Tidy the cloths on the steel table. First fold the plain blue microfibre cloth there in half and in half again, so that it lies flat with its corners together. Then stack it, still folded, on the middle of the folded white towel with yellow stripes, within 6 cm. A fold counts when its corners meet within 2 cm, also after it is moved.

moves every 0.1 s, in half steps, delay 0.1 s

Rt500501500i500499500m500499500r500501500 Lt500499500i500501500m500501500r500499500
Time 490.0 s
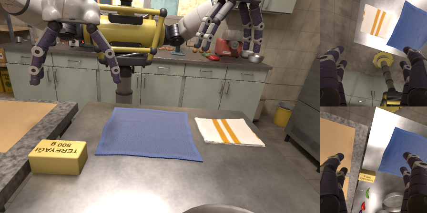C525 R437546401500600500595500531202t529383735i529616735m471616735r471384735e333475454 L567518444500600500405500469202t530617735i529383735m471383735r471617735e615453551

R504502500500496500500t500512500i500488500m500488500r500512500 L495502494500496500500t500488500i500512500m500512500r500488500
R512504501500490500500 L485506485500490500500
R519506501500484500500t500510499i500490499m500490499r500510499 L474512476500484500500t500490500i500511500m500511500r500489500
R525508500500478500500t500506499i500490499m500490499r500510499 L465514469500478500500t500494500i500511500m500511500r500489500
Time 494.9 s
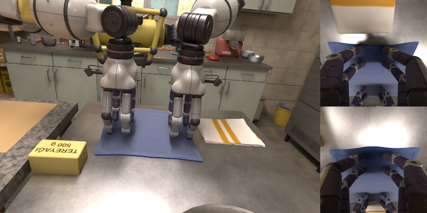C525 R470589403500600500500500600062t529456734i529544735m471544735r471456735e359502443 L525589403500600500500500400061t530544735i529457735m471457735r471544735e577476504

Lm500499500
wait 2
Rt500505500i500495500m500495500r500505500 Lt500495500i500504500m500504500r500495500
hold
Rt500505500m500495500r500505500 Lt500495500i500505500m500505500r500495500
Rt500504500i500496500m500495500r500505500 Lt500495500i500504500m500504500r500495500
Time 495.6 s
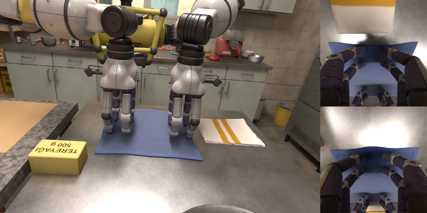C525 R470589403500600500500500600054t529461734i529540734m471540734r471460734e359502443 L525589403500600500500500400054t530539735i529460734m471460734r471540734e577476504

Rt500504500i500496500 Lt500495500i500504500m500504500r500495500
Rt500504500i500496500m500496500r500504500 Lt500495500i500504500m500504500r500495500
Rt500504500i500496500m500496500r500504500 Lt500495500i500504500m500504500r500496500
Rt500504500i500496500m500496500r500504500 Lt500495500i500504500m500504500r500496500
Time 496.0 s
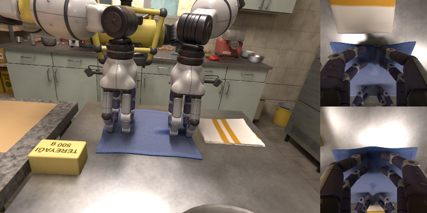C525 R470589403500600500500500600045t529466734i529536734m471535734r471465734e359502443 L524589403500600500500500400043t530533734i529464734m471464734r471534734e577476504

Rt500504500m500496500r500504500 Lt500495500i500504500m500504500r500496500
Rt500504500i500497500m500496500r500504500 Lt500495500i500498500m500499500r500496500
Rt500504501i500497501m500496501r500504501 Lt500495500r500496500
Rt500504501i500497501m500496501r500504501 Lt500496501i500497501m500497501r500496501
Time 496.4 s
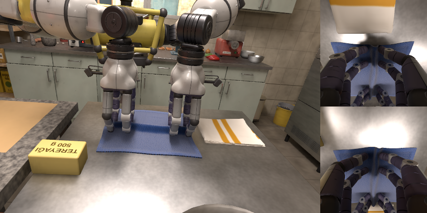C525 R470589403500600500500500600035t529471734i529532734m471531734r471470734e359502443 L524589402500600500500500400034t530526734i529467734m471467734r471529734e577476504

Rt500504500i500496500m500496500r500504500 Lt500496501r500496501
R500508500t500506500i500495500m500494500r500505500 Lt500495500r500496500
Rt500505500m500494500r500505500 Lt500494499r500495499
Rt500505500i500496500m500495500r500505500 Lt500494500r500495500
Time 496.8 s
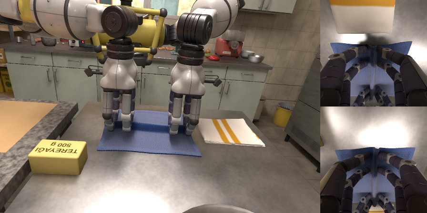C525 R470589403500600500500500600026t529476734i529527734m471526735r471474734e359502443 L524589402500600500500500400030t530521735i529465734m471466734r471525735e577476504

Rt500505500i500496500m500495500r500505500 Lt500495500r500496500
Rt500505500i500496500m500495500r500505500 Lt500496500r500496500
Rt500504500i500496501m500495500r500504500 Lt500495500r500496500
Rt500504500i500496501m500495500r500504500 Lt500496500r500496500
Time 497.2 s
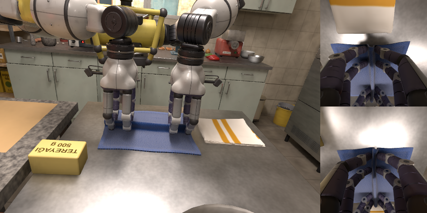C525 R470589403500600500500500600012t529484734i529522734m471519735r471481734e359502443 L525589402500600500500500400022t530513734i529466734m471466734r471519734e577476504

Rt500504500i500496500m500495500r500504500 Lt500496500r500496500
Rt500504500i500495500m500495500r500504500 Lt500496500r500496500
Rt500504500i500495500m500495500r500505500 Lt500496500r500496500
Rt500505500i500495500m500494500r500505500 Lt500496500r500496500
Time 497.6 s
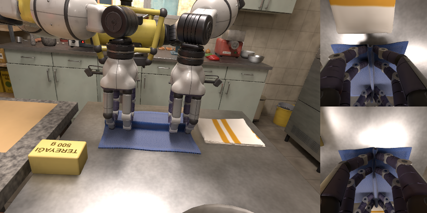C525 R470589403500600500500500600005t529488735i529518735m471515735r471484735e359502443 L524589402500600500500500400016t530508734i529466734m471466734r471513734e577476504

Rt500500499i500499500m500498500r500506500 Lr500496500
Rt500507497i500489496m500489496r500511496 Lr500496500
Rt500518491i500473488m500473487r500526487 Lr500496500
Rt500529486i500460479m500458477r500540478 Lr500496500
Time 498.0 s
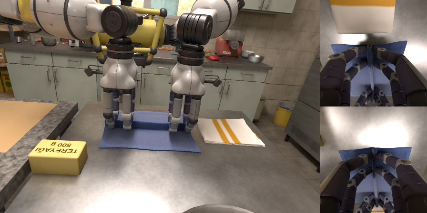C525 R470589403501600500500500600003t529488735i529517735m471515736r471486736e359502443 L524589402500600500500500400013t530504734i529466734m471466734r471508734e577476504

Rt500531484i500456476m500455474r500543475 Lt500496498i500507498m500507498r500495497
Lt500486493i500523493m500523493r500481490
Rm500456475 Lt500477487i500537485m500537485r500468481
Lt500476486i500537484m500536484r500467480
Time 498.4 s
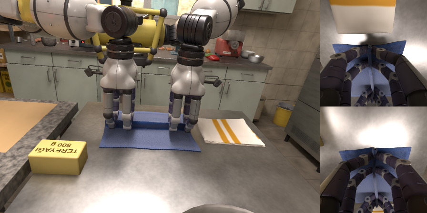C525 R470589403500600500500500600001t529490734i529516735m471514735r471487735e359502443 L525589403500600500500500400002t530500732i529472732m471474732r471502731e577476504

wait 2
R500494500496500502500 L502490499497500499500
R500480500494500501500e494478505 L502474499494500501500
R500460500491500500500e493466508 L500456500491500500500
R499442498491500500500 L501442497489500501500
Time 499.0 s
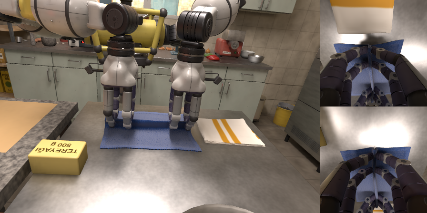C525 R470586403500600497500503600001t529490734i529516735m471514735r471486735e359500444 L525586402500600497500497400001t529499732i529472732m471474732r471501731e578474506

R499432489489500501500 L498434492489500501500
R499428485489500501500 L499428485491500500500e500462521
R499426480491500500500 L500426479491500500500e493464517
R500428478491500500500 L500426478491500500500
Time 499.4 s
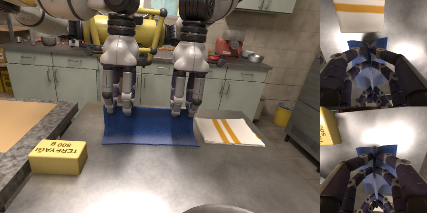C525 R470571400500599489500511599001t529489734i529516735m471514735r471486735e358491446 L525571400500599489500489401001t529500732i529472732m471474732r471501731e580466511

R501434477491500500500i500457477 L500432475491500500500
R501438477489500501500 L501440477491500500500
R500450482489500501500 L500452482491500500500m500534485
R500462487491500500500 L499462485491500500500
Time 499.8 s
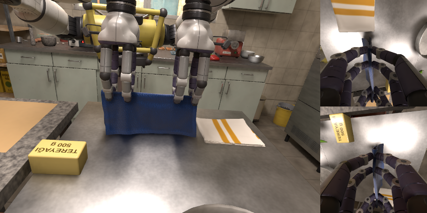C525 R470556395500598482500518598001t529489734i529516735m471514735r471486735e359484448 L525556394500598483500483402001t529500732i529473732m471475732r471501731e578461513

R498480492 L500480491
R498496496
L500502500
hold
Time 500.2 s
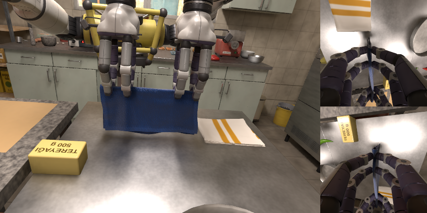C525 R470553393500598480500520598001t529489734i529516735m471514735r471486735e359481449 L524553393500598480500480402001t529500732i529473732m471475732r471501731e578459514

R500498500
R501500502 L501500502
R501510515 L501512515
R501522531 L501522531
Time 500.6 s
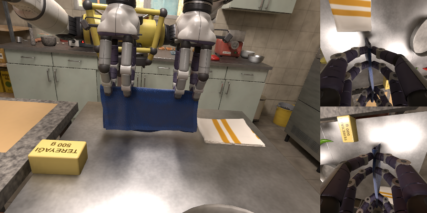C525 R470553393500598480500520598001t529489734i529516735m471513735r471486735e359481449 L524553393500598480500480402001t529500732i529473732m471475732r471501731e578459515

R500530547 L502528546
R499534555 L501532554e529482530
R500538561 L500538561
R499538559 L500538561
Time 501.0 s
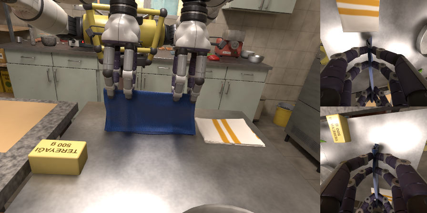C525 R470560404500598478500522598001t529489734i529516735m471513735r471486735e356482449 L525560404500598479500479402001t529500732i529473732m471475732r471501731e584456520

R500544556e492506497 L503542557
R500548552503500501500 L503548553
R501554549 L503554548
R501558549 L501556549e531520507
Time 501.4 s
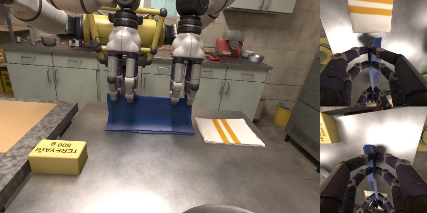C525 R470568415500597478500522597001t529489734i529516735m471513735r471486735e353483448 L525568415500598478500478402001t529500732i529473732m471475732r471501731e590454525

R500552547 L502552546e540532504
R501550549 L502550551e535524506
R500542547 L501542549
R499534546 L499534546
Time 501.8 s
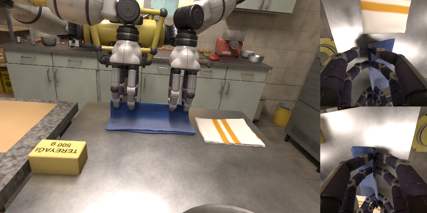C525 R470581427500598478500522598001t529489734i529516735m471513735r471486735e353487447 L525581427500598479500479402001t529500732i529473732m471475732r471501731e597458527

R501522536 L501524536
R501514527 L502516526
R500508513 L501508515
hold
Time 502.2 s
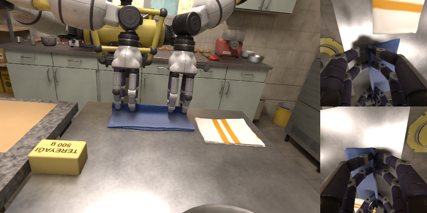C525 R470586434500598478500522598001t529489734i529516735m471513735r471486735e353489447 L525586434500598479500479402001t529500732i529473732m471475732r471501731e600458530

R500500500
hold
R500500500t500529484r500542476 Lt500477487
Rt500517490i500470485m500470484r500529484 Lt500490493i500526490m500524491r500482489
Rt500491497i500500495m500502495r500498495 Lt500519501i500504499m500502499r500513500
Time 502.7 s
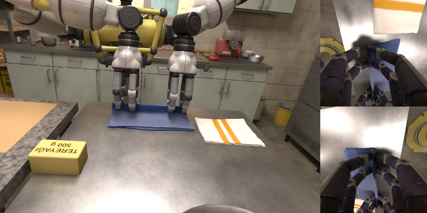C525 R470586434500598479500521598001t529489734i529516734m471513735r471486735e353489447 L525586434500598479500479402001t529500732i529473732m471475732r471501731e601458530

Rt500473500i500524500m500526499r500474499 Lt500536502i500486502m500484502r500538503
Rt500468501i500530501m500532501r500469501 Lt500532503i500479503m500479503r500541504
Rt500476502i500526503m500528503r500473503 Lt500526502r500531503
Rt500492501i500510501m500511501r500490501 Lt500512501i500493501m500493501r500512501
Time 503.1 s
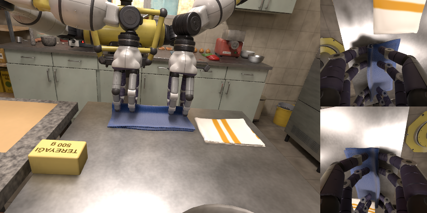C525 R470586434500598479500521598045t529464734i529534734m471534734r471466734e353489447 L525586434500598479500479402044t529532734i529463734m471463733r471533734e601458530

Rm500502500 Lr500502500
Rt500501500m500499500r500501500
hold
Rm500499500
hold
R500498500 L500498500
R501474506 L501476506
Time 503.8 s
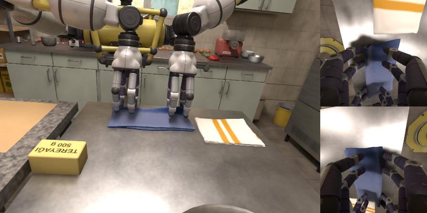C525 R470586434500598479500521598063t529456735i529544735m471544734r471456735e353489447 L525586434500598479500479402063t529544735i529456735m471456734r471544734e601458530

R499446512 L499446512
R499426516e499456514 L499424516
R499426514 L499424514
R501452506 L501454506
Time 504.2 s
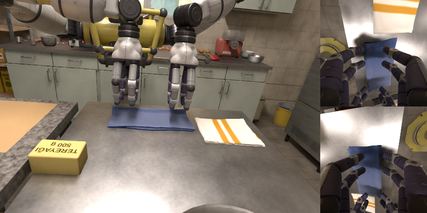C525 R470576437500598479500521598063t529456735i529544735m471544734r471456735e352484448 L525576436500598479500479402063t529544735i529456735m471456734r471544734e602454534

R500486500 L500486500
hold
L499502498
L500500500500502500500
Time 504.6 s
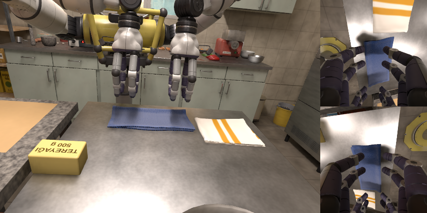C525 R470570437500598479500521598063t529456735i529544735m471544734r471456735e352481450 L525570437500598479500479402063t529544735i529456735m471456734r471544734e602452536

R493496499 L496500497499510498500
R483494493 L489500492501520497500
R471490488 L481500490504530495500e491512482
R463488486 L477500487504536495500e487516475
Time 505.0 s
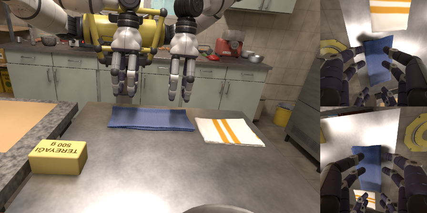C525 R469569437500598479500521598063t529456735i529544735m471544734r471456735e351480450 L524570436499598479492479402063t529544735i529456735m471456734r471544734e602454535

R459486486 L474500484504536495500e489520474
R458484484 L473500483505536497500e487520471
R456486485 L470502482504536498500
R455486483 L470502482503536496500
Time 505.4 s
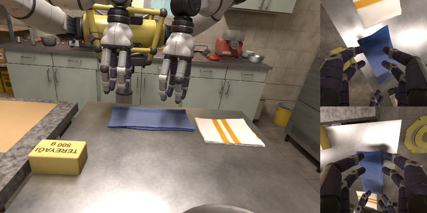C525 R460566433501598479500521598063t529456735i529544735m471544734r471456735e341480451 L518569433497599484464484408063t529544735i529456735m471456734r471544734e599458529

R455486483 L471502484503536496500
R455486483 L471502484503538496500
R455488483 L471504484503536496500
R455488483 L471508484504536495500
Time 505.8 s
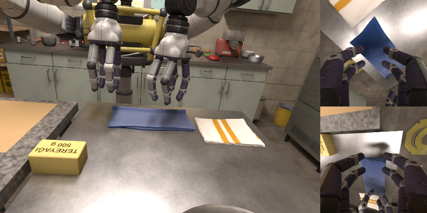C525 R450563429501598479500521598063t529456735i529544735m471544734r471456735e331481452 L511570430496599488438488422063t529544735i529456735m471456734r471544734e596463522

R455488483 L470508482503536496500
R454490481e462496513 L471508484503536496500e472516472
R455490483 L471508484503536496500e470516473
R452490482 L471510484503536496500e469520471
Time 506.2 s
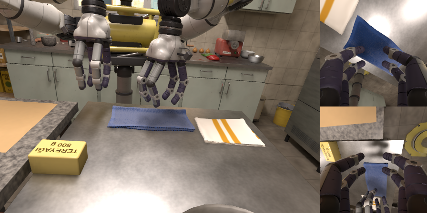C525 R440560426501598479500521598063t529456735i529544735m471544734r471456735e322481455 L505571426496600493419493442063t529544735i529456735m471456734r471544734e590467515

R452494482 L471512484503538496500e469522471
R454494481 L474512484504536495500e467520472
R459494486 L475510486503536496500e469518476
R464494487 L477510487503536496500
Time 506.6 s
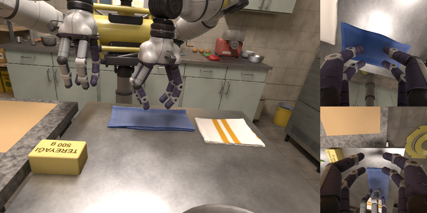C525 R431559422501598479500521598063t529456735i529544735m471544734r471456735e313482458 L500573423497600497406496465063t529544735i529456735m471456734r471544734e583472509

R472496490 L484508491503532496500
R479498491 L489504492501526497500
R489498497 L493502495499514498500
R497500499 L497502499
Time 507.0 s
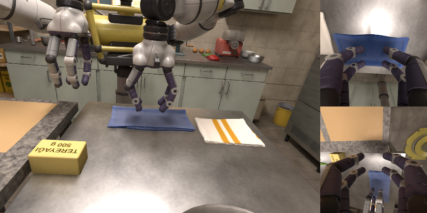C525 R423558419501598479500521598063t529456735i529544735m471544734r471456735e307484460 L496575421500600500400500491063t529544735i529456735m471456734r471544734e577476504

L500500500500500500500
hold
hold
L503522501
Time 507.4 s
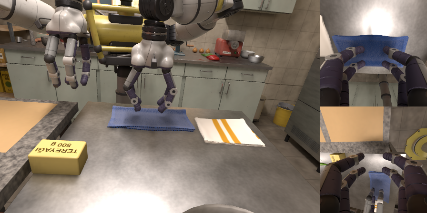C525 R423558419500598479500521598063t529456735i529544735m471544734r471456735e307484460 L495575420500600500400500495063t529544735i529456735m471456734r471544734e577476504

L503546501
L502558499
R500500500 L500550500
L499534503
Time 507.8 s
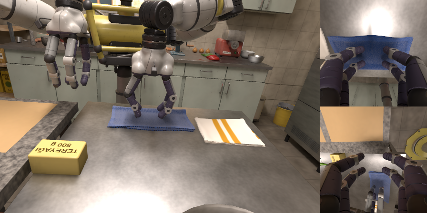C525 R423558419500598479500521598063t529456735i529544735m471544734r471456735e307483460 L495583420500600500400500495063t529544735i529456735m471456734r471544734e577480503

L500520500e500502500
hold
Lt500500499
L502506499
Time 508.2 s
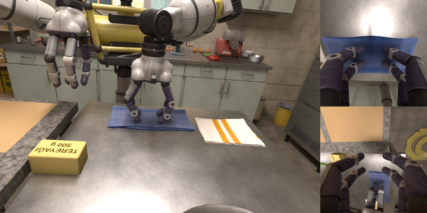C525 R422557419500598479500521598063t529456735i529544735m471544734r471456735e307484460 L495588420500600500400500495062t529544735i529456735m471456734r471544734e577482502

hold
Lt500496500i500505500m500505500r500495500
L504506500
L509506500i500505500
L509504500t500496500i500505500m500504500r500496500
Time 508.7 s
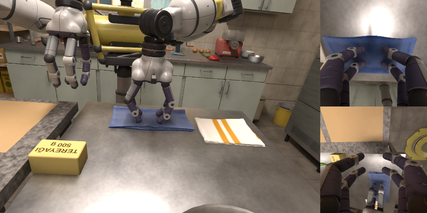C525 R422557419500598479500521598063t529456735i529544735m471544734r471456735e307484460 L496588420500600500400500495055t529541734i529460734m471460734r471540734e577482502

L509504500i500505500m500504500r500496500
L510504502t500496500i500504500m500504500r500496500
L510504502t500496500i500504500m500504500r500496500
L510504502i500504501m500503501r500496501
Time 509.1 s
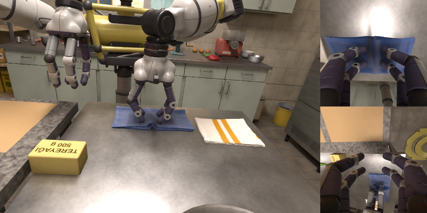C525 R423557419500598479500521598063t529456735i529544735m471544734r471456735e307484460 L497588420500600500400500495044t529536734i529466734m471466734r471536734e579482503

L509506500t500496501i500504501m500503501r500496501
L509504500t500496501i500504501m500503501r500496501
L510504502t500496500i500505500m500504500r500494500
L510506502t500494500i500505500m500504500r500494500
